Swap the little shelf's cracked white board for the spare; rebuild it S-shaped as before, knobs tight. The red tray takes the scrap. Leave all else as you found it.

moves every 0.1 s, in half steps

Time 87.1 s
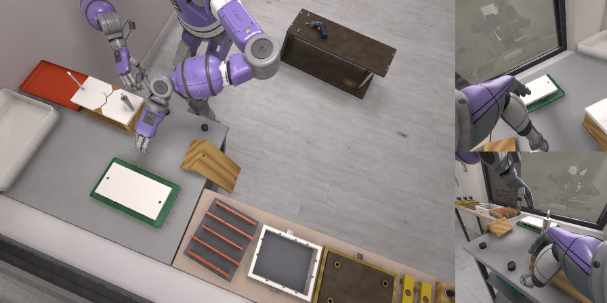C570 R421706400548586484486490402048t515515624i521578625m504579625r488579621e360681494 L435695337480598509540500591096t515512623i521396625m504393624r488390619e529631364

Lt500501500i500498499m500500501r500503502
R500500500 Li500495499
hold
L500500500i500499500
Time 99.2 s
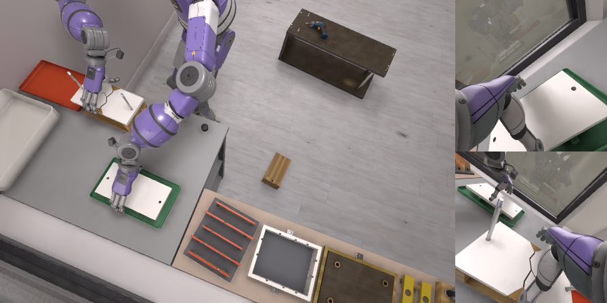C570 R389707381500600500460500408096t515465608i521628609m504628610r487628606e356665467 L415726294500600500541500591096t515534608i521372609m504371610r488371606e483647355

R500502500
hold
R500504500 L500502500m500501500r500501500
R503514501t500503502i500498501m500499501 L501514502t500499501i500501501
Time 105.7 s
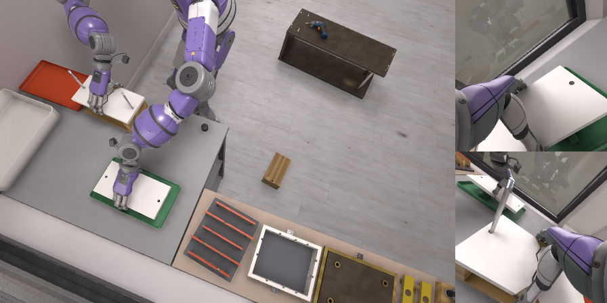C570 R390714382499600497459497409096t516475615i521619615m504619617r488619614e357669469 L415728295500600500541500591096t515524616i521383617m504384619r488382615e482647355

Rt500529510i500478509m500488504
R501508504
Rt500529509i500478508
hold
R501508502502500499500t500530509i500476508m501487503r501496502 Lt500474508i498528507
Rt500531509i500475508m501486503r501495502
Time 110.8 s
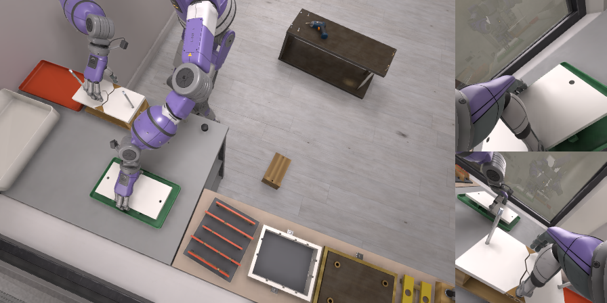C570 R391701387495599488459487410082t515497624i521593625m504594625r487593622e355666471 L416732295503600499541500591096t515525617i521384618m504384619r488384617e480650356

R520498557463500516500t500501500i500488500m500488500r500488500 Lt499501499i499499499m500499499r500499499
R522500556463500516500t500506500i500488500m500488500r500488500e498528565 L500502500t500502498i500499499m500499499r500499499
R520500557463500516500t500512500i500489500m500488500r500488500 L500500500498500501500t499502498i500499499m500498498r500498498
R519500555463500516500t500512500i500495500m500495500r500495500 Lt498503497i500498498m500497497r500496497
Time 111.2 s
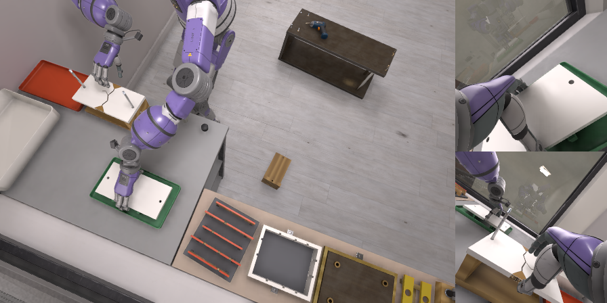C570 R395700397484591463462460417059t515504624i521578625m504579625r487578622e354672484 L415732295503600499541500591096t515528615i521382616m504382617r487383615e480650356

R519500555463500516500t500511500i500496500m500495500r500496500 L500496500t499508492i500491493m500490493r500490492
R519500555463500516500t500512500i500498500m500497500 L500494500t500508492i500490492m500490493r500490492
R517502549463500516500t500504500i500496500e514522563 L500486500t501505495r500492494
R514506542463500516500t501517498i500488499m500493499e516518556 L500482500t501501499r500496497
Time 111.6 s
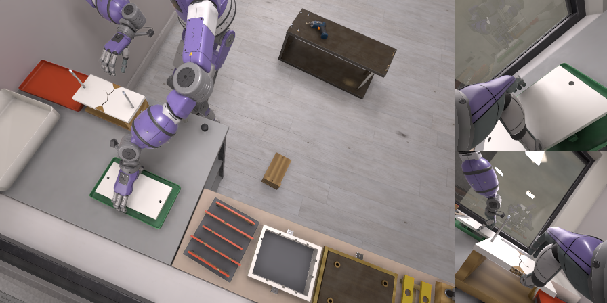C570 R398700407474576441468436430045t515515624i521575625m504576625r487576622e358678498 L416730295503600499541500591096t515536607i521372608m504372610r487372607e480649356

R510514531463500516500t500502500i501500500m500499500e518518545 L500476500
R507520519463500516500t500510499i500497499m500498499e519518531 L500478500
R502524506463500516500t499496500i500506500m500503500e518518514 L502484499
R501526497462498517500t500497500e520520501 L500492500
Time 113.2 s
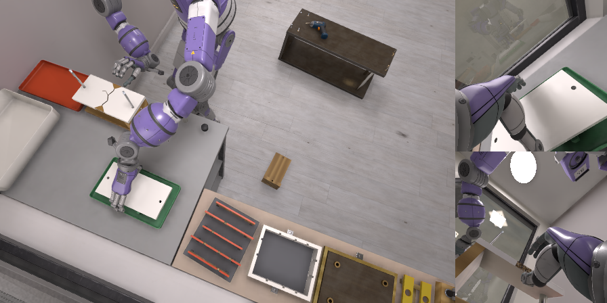C570 R398713406460500409500400500042t515518624i521575626m504575625r487576622e376694493 L416726295503600499541500591096t515535608i521371608m504372610r487371606e482647355

R492500486t500505501i500494500m500496501r500495500
R486500469
R481500456t500505500i500494500m500495500r500495500
R482500453t500505500i500495500m500494500r500495500
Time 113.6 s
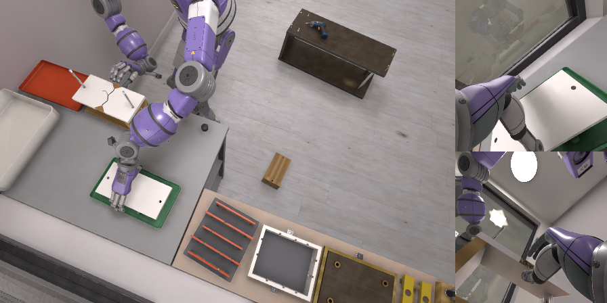C570 R395713400460500409500400500032t515523625i521569626m504571626r488571622e376693490 L416726295503600499541500591096t515535608i521371608m504372610r487371606e482647355

R481500458t500505499i500496499m500498499r500495500
R484500463t501518495i500490497m500495498r500497500
R489500478t500501500i500499500m500499500
R496500491t501511497i500493499m500496499
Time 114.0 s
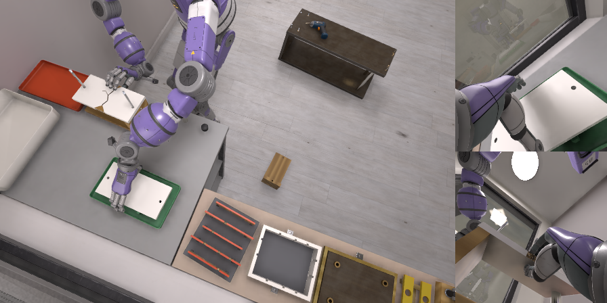C570 R393713394460500409500400500017t516533623i521563624m504567625r488567622e376693485 L416726295503600499541500591096t515535608i521371608m504372610r487371606e482647355

Rt501511496i500493498m500495499r500494500
Rt502518493i499488496m500493498r500493500
Rt503527487i499483493m500491497
Rt503529486i499481492m500492497
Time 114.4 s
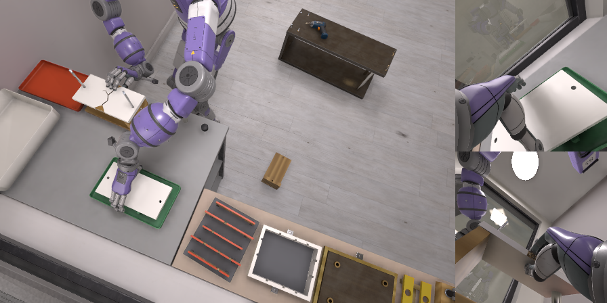C570 R393713394460500409500400500009t516537621i521560624m504561623r487562622e376693485 L416726295503600499541500591096t515535608i521371608m504372610r487371606e482647355

Rt504530485i499480491m500492497r501493498
Rt504530485i499479491m500492497
Rt504531484i499478491m501491497
Rm501491497
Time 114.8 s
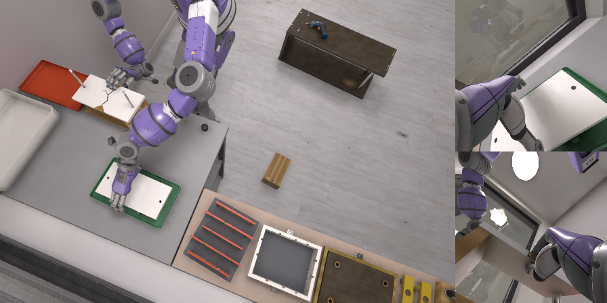C570 R393713394460500409500400500008t515537622i516559624m504560623r488560622e376693485 L416726295503600499541500591096t515535608i521371608m504372610r487371606e482647355

hold
hold
R500498500496502501500
R500494500494502502500
R500486500493500503500
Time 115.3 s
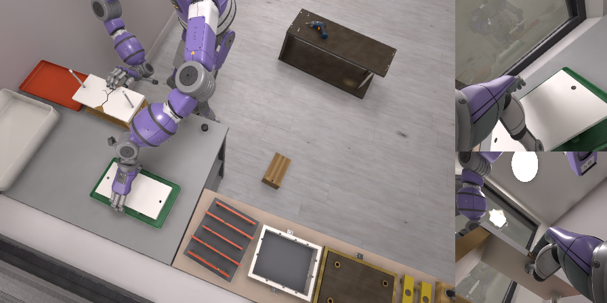C570 R393713394459498409502400502008t515537622i516559624m504560624r488560622e377693485 L416726295503600499541500591096t515535608i521371608m504372610r487371606e482647355

R500478500
R500468500496500501500
R500464500i504478490r500495498e480486499
R500472500
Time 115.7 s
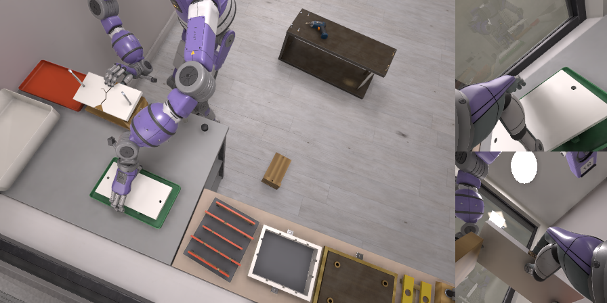C570 R393707394459496409502400503008t516537622i516559624m504559624r488559621e374692485 L416726295503600499541500591096t515535608i521371608m504372610r487371606e482647355

hold
R501494502497500499500
Rt503531484i504477489
hold
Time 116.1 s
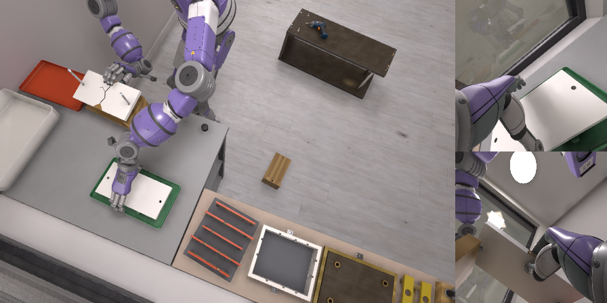C570 R393706394459496409502400504008t516537622i518560625m504560624r488559621e373691485 L416726295503600499541500591096t515535608i521371608m504372610r487371606e482647355

R499502498497500503500
R502508499497500508500i500478490
R502516499495500510500
R501520497497500510500i497480491r500497499
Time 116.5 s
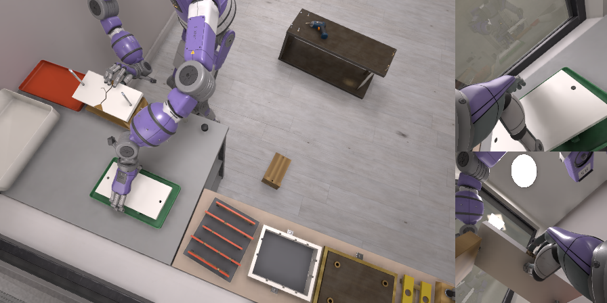C570 R393708394459492409507400506008t518536622i529558625m505559624r488559621e374691484 L416726295503600499541500591096t515535608i521371608m504372610r487371606e482647355

R500520496497500510500i492483493
R499520496499500509500
R497516499498500507500i498478490m500491496r501495498
R497512499500500504500
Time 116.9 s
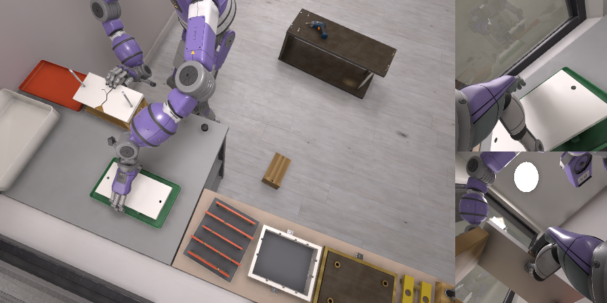C570 R393711394460488409512401508008t516538622i518561625m504560624r487559622e377693482 L416726295503600499541500591096t515535608i521371608m504372610r487371606e482647355

hold
R499504498501500502500i504475488r500496499
hold
R500500500
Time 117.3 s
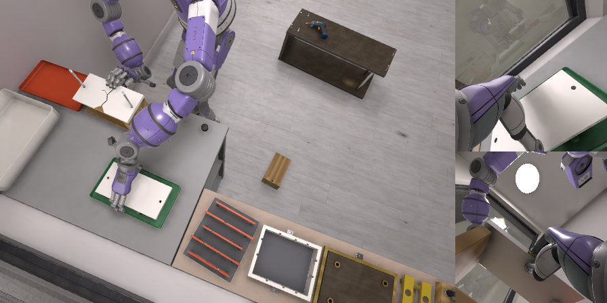C570 R393712394460488409513401507007t516537622i519560625m504560624r487558622e377693482 L416726295503600499541500591096t515535608i521371608m504372610r487371606e482647355

Ri501476489
R500500500494500502500
R500500500491500506500t501531485i500477490
R501500497488500509500t499531484i496480491
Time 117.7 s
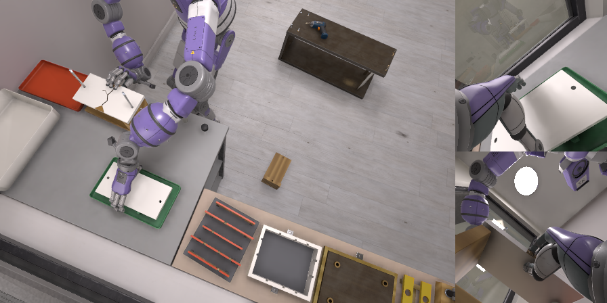C570 R393712394461484409515402511007t517537622i520560625m504559624r487558622e378693481 L416726295503600499541500591096t515535608i521371608m504372610r487371606e482647355

R501500497488502509500
R501500497490502508500i502476488r501496499
R499498498491500506500
R500494500
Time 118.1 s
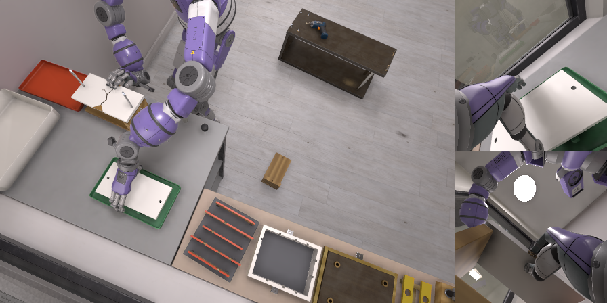C570 R393711393461476411520404517007t516537622i519560625m504559624r487558622e381694478 L416726295503600499541500591096t515535608i521371608m504372610r487371606e482647355

R500488500
R500482500i500477489m501491495
R500480500
R500488500498500501500
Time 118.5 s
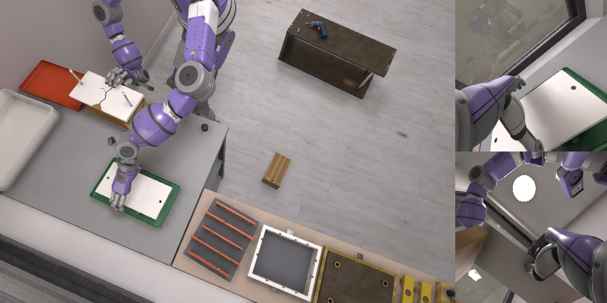C570 R393708393461476411520404517008t516537622i524560625m505559624r488558622e379693479 L416726295503600499541500591096t515535608i521371608m504372610r487371606e482647355

Rt500530485i497479491
hold
hold
R500496500
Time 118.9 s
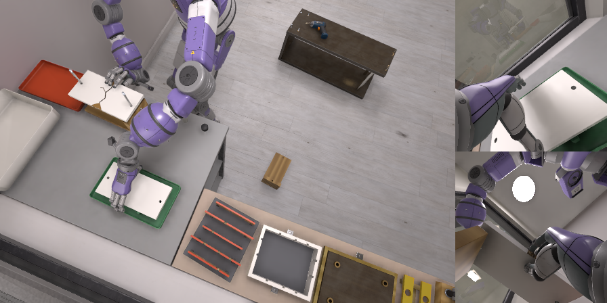C570 R393708393461476411520404517008t516537622i525560625m505559624r488559622e379693479 L416726295503600499541500591096t515535608i521371608m504372610r487371606e482647355

R500492500498500501500t501531484i495480491r500495498
R498488501497500499500
R498488501
R498488501497500499500i498478490
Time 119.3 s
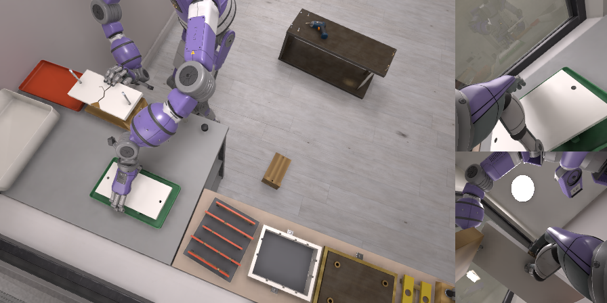C570 R393706393461475411519404518008t516537622i522560625m504559624r487558622e378693479 L416726295503600499541500591096t515535608i521371608m504372610r487371606e482647355

R498486501
R498486501
R500486500498500501500t502532484i490484493m500492496r501494498
R500486500
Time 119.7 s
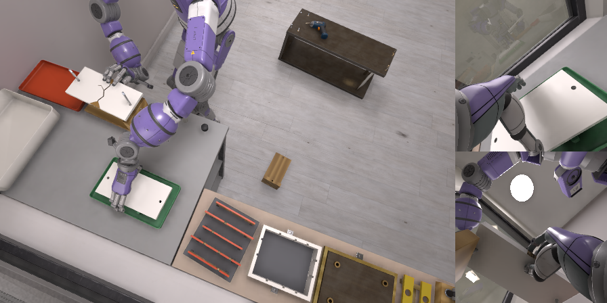C570 R393704394461475411519404519008t515536622i526559625m504559624r487559623e377692480 L416726295503600499541500591096t515535608i521371608m504372610r487371606e482647355

R500500500498500501500i491482492
Rt504533484i497480491r501494498
hold
Rt504532484i498478489r501497498
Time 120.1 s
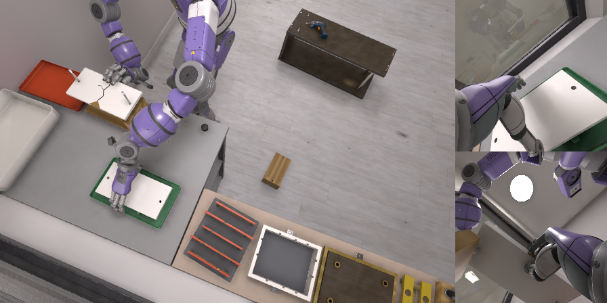C570 R393704394461475411519404519008t516536622i525559625m504559624r487559623e377692480 L416726295503600499541500591096t515535608i521371608m504372610r487371606e482647355

hold
Ri495480490r500495498
Rt504536481i494478489m500490495r501493497
R500498500494500500500t505540477i493476487m500489494r501492497
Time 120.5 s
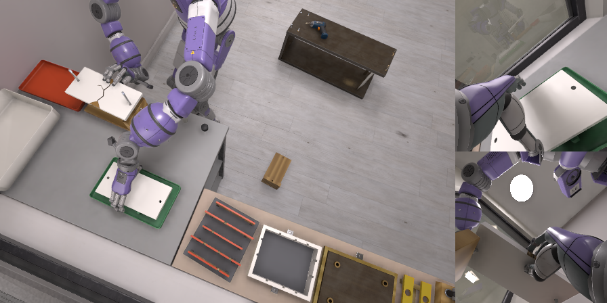C570 R392705394461475411519404519008t516535623i528558625m504559624r487559622e377692480 L416726295503600499541500591096t515535608i521371608m504372610r487371606e482647355

R500498500489500500500t506541476i491476487e517508493
R500498500486500501500
R500498500487500501500i495473486e523512493
R500494500
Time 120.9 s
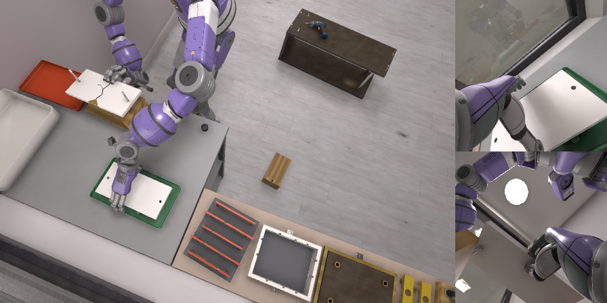C570 R393704394461467414519406527008t515536622i522559625m503559623r488558622e381694478 L416726295503600499541500591096t515535608i521371608m504372610r487371606e482647355

R498490501496500500500
R498486501
R497486499
R497486499
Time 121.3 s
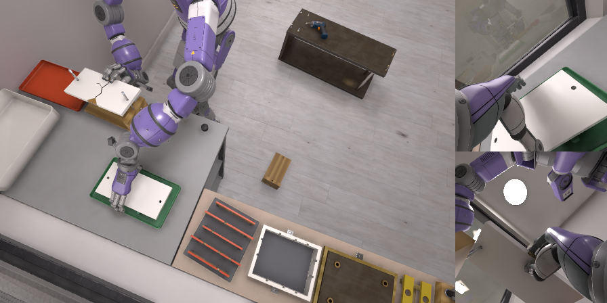C570 R392702394461467414519406528008t515536622i522559625m503559623r488558622e380694478 L416726295503600499541500591096t515535608i521371608m504372610r487371606e482647355

R498486501
R500486500
R500486500
R500486500
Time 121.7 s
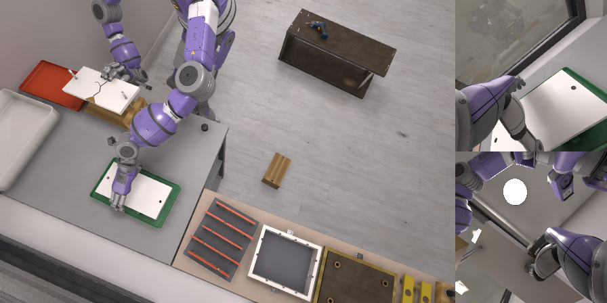C570 R392699394461467414519406528008t515536622i522559625m503559623r488558622e378693479 L416726295503600499541500591096t515535608i521371608m504372610r487371606e482647355

R500486500t507540476i497472485
R500486500
R500486500
R500486500
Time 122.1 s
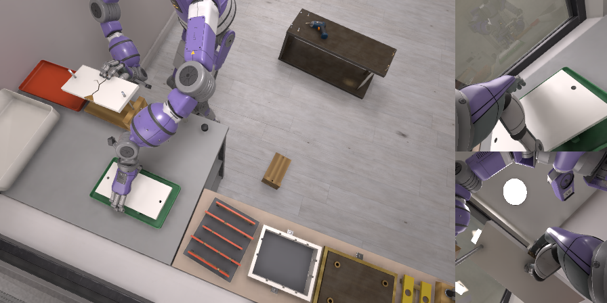C570 R392697394461467414519406528008t516536622i521560625m503559623r488557622e377692480 L416726295503600499541500591096t515535608i521371608m504372610r487371606e482647355

R500486500
R500488500
R500486500
R500484500
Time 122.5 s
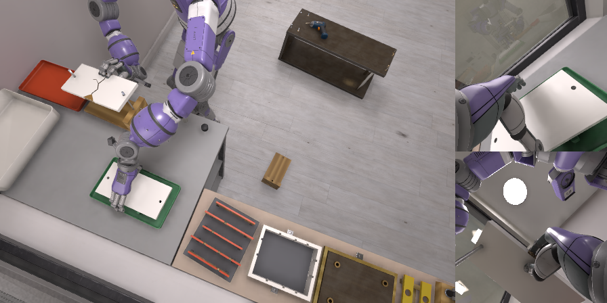C570 R392694394461467414519406528008t516536622i521560625m503559623r488557621e375691481 L416726295503600499541500591096t515535608i521371608m504372610r487371606e482647355

R500484500
R500502500
hold
hold
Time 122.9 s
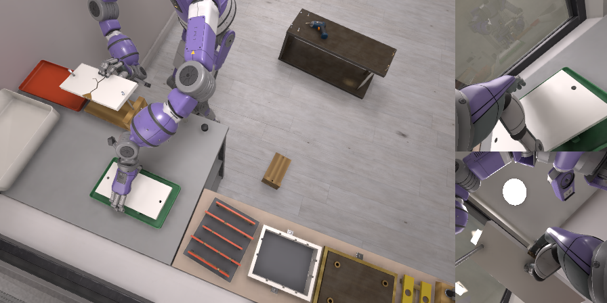C570 R392694394461466414519406528007t516537622i521560625m503559623r488557621e375691481 L416726295503600499541500591096t515535608i521371608m504372610r487371606e482647355

hold
hold
hold
R500498500500500500500
R500494500505500502500
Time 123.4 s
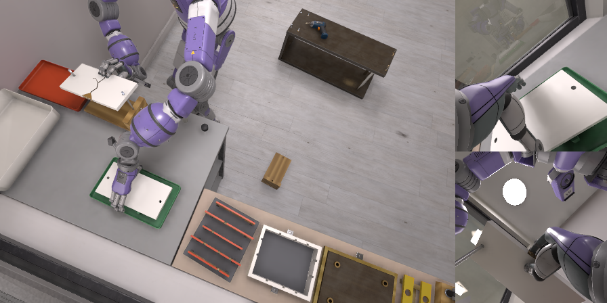C570 R392694394461466414519406528007t516537622i521560625m503559623r488557621e375691481 L416726295503600499541500591096t515535608i521371608m504372610r487371606e482647355

R498488501509498505500
R498484501511498506500t505539476i498471484r500496498
R500484500509498505500
R500484500
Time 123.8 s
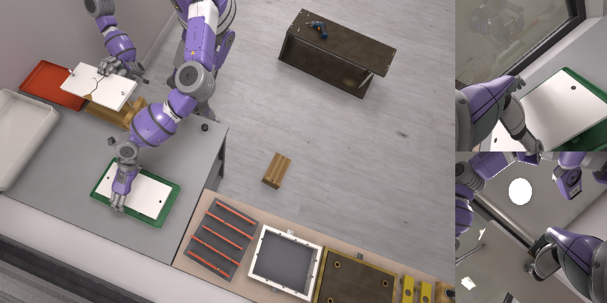C570 R392692394463472411522405521007t517537622i521560625m503558623r488556621e371689484 L416726295503600499541500591096t515535608i521371608m504372610r487371606e482647355

R500484500
R500486500
R500486500
R500486500
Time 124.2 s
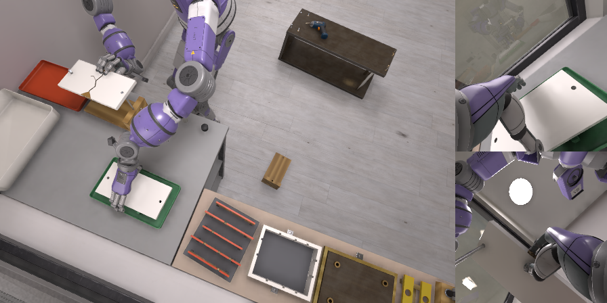C570 R392690394464472411522405521007t517537622i522560625m503558623r487556621e369688485 L416726295503600499541500591096t515535608i521371608m504372610r487371606e482647355

R500488500
R500488500
R500486500
R500486500t504539477i498470483r501497499
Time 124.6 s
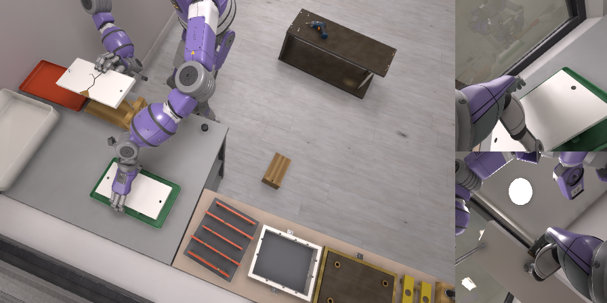C570 R392687394464472411522405521007t517537622i522560625m503558623r487556621e368687486 L416726295503600499541500591096t515535608i521371608m504372610r487371606e482647355

R500488500
R500488500
R500486500
R500486500
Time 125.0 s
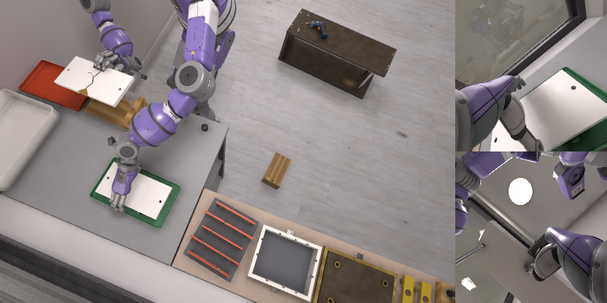C570 R392685394464472411522405521007t517537622i521560625m503558623r488556621e367687486 L416726295503600499541500591096t515535608i521371608m504372610r487371606e482647355

R500486500
R500486500
R500488500
hold
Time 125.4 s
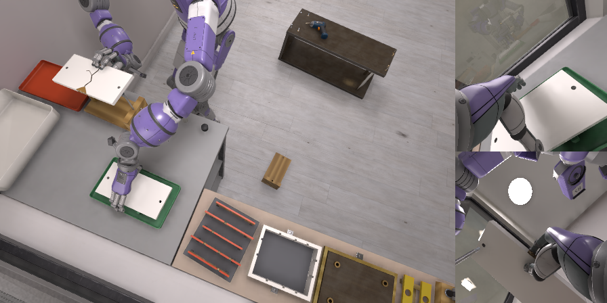C570 R392682394464472411522405521007t517537622i521560625m503558623r488556621e366686487 L416726295503600499541500591096t515535608i521371608m504372610r487371606e482647355

hold
hold
R500478500
R496458501501502502500
R480442508504504500500
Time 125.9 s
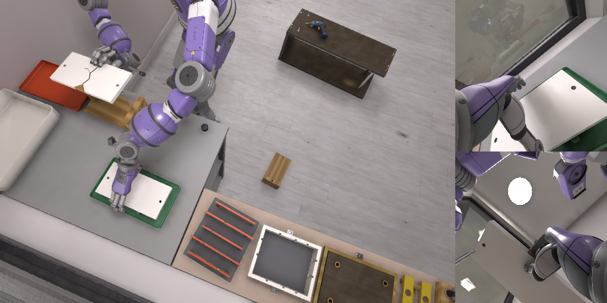C570 R392678394463472411522405521007t517537622i521560625m503558623r488556621e364684487 L416726295503600499541500591096t515535608i521371608m504372610r487371606e482647355

R458442519511506496500
R432452529517510493500e452454558
R411466537520514492500e452446570
R399472539524516490500t503539477i499469483r500498499e455440578
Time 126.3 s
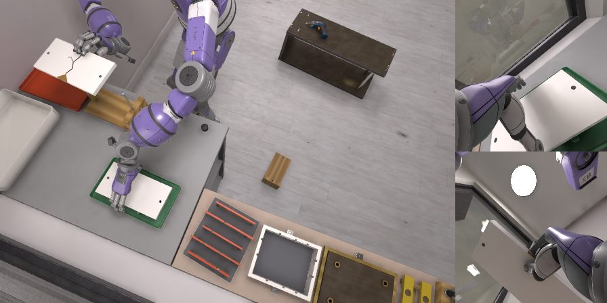C570 R379669399457484411519402508007t517537622i521560625m503558623r488556621e356676499 L416726295503600499541500591096t515535608i521371608m504372610r487371606e482647355

R398474540526516490500e463436581
R401476539526514490500e471432578
R402476536525514488500e477430573
R405482533528514485500e483432567
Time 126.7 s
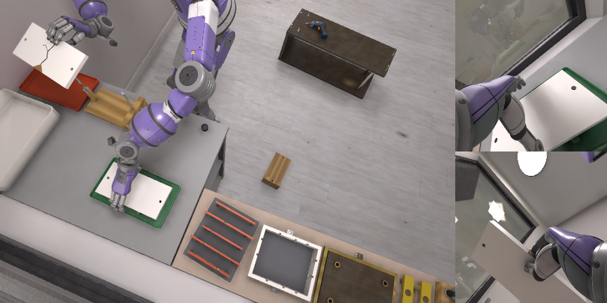C570 R358665407447505415511401488007t516537622i520560625m503558623r488557621e349662515 L416726295503600499541500591096t515535608i521371608m504372610r487371606e482647355

R413488525529512482500
R424494519529510480500
R430498514528510478500
R438502511527508476500
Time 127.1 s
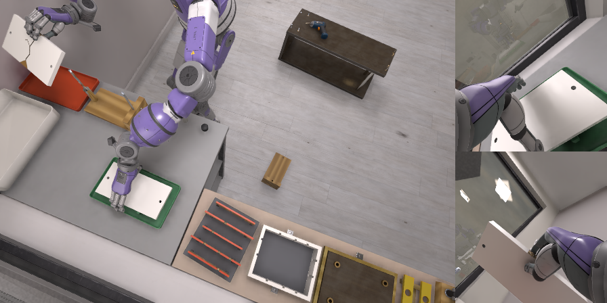C570 R342665412444530423495406467007t516537622i520560625m503558623r488557621e348650525 L416726295503600499541500591096t515535608i521371608m504372610r487371606e482647355

R436502512527508476500
R438502511527508476500
R435502510529508476500
R436506508530506478500
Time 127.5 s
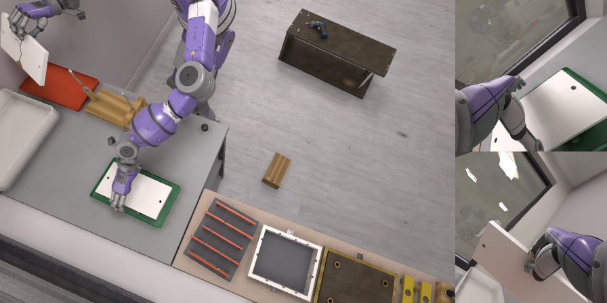C570 R329667414447554434477417450007t516537622i520560625m503558623r488557621e348642531 L416726295503600499541500591096t515535608i521371608m504372610r487371606e482647355

R436514508530502478500
R446532500526494479500
R454550492523484482500
R470566484520474486500
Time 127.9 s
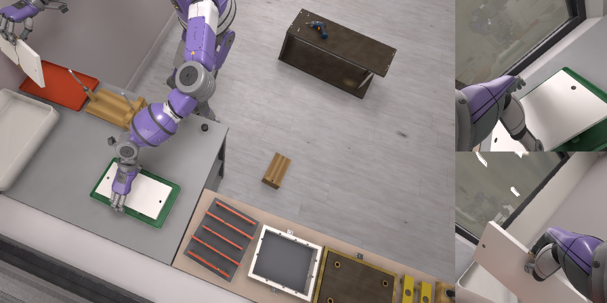C570 R318674415459573445468432434007t516537622i520560625m503558623r488557621e348638531 L416726295503600499541500591096t515535608i521371608m504372610r487371606e482647355

R477574479517468489500e488504470
R484578476515466490500e485508463
R484578476513468490500e487518456
R488580479512472493500e491534456
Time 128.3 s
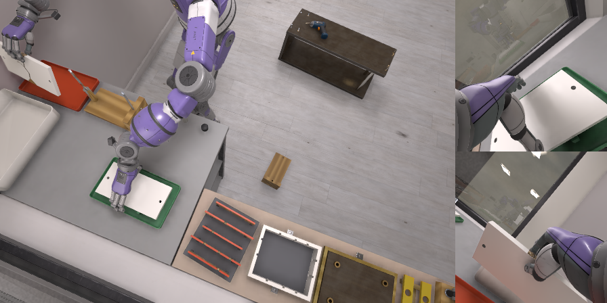C570 R314691410478582447480443421007t515537622i520560625m503558623r488557621e345641524 L416726295503600499541500591096t515535608i521371608m504372610r487371606e482647355

R492570484509478494500t503539477i500469482m502490495r500498500e496538463
R497564493e501540476
R499546498502496499500e506536487
R501524502t505539477m500491496e506524498
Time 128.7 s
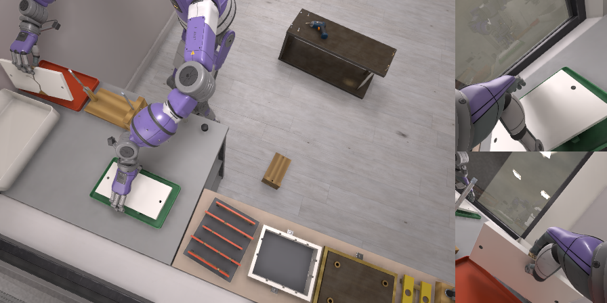C570 R313703408486584448487446417008t513536622i520558624m505559623r487558622e345648518 L416726295503600499541500591096t515535608i521371608m504372610r487371606e482647355

Ri499471484
hold
hold
hold
